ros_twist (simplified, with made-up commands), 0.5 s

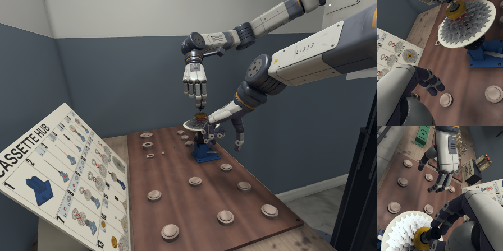R 540 13 1045, 0 1 -100, -14 99 1, 11, tips 13 33 124, 24 61 126, 6 58 125, -10 40 63, -22 39 57. L 462 177 963, 0 0 -100, -91 42 0, 61, tips 15 -8 124, 24 -85 125, 6 -85 125, -10 -40 66, -21 -39 60. Base. Camera 488 693 1210, 13 -93 -34, -99 -13 -5

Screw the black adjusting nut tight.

right_twist: {linear: {x: -0.001, y: -0.002, z: -0.001}, angular: {x: 0.00, y: 0.01, z: -1.51}}
right_gripper: {position: 0.000}
right_thumb: {thumb_x: 0.002, thumb_y: -0.001, thumb_z: 0.002}
right_index: {index_x: 0.000, index_y: 0.000, index_z: 0.000}
right_middle: {middle_x: 0.000, middle_y: -0.004, middle_z: -0.001}
right_ring: {ring_x: 0.000, ring_y: 0.002, ring_z: -0.008}
right_little: {little_x: 0.000, little_y: 0.002, little_z: -0.006}
left_twist: {linear: {x: 0.000, y: 0.000, z: 0.000}, angular: {x: 0.00, y: 0.00, z: 0.00}}
left_gripper: {position: 0.062}
left_thumb: {thumb_x: 0.000, thumb_y: 0.000, thumb_z: 0.000}
left_index: {index_x: 0.000, index_y: 0.000, index_z: 0.000}
left_middle: {middle_x: 0.000, middle_y: 0.000, middle_z: 0.000}
left_ring: {ring_x: 0.000, ring_y: 0.000, ring_z: 0.000}
left_little: {little_x: 0.000, little_y: 0.000, little_z: 0.000}
cmd_vel: {linear: {x: 0.000, y: 0.000}, angular: {z: 0.000}}
